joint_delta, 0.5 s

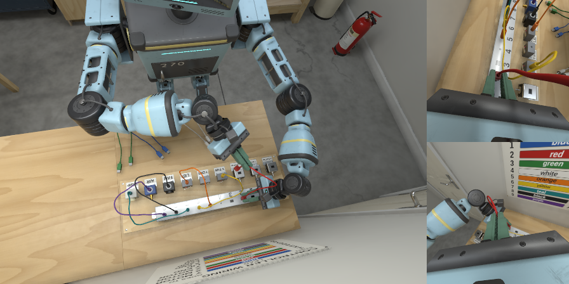R joints 120 12 -82 95 53 -61 58, 579 110 1199, 70 50 -51, 58 -81 1, 3. L joints 99 24 -76 45 117 -76 -76, 655 142 963, -1 -67 -74, -100 1 1, 13. Torso joints 454. Base. Camera 706 -73 1847, -31 14 -94, 19 98 9

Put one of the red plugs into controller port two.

R500500500499500501499497 L492494502486497502489488 B500500500
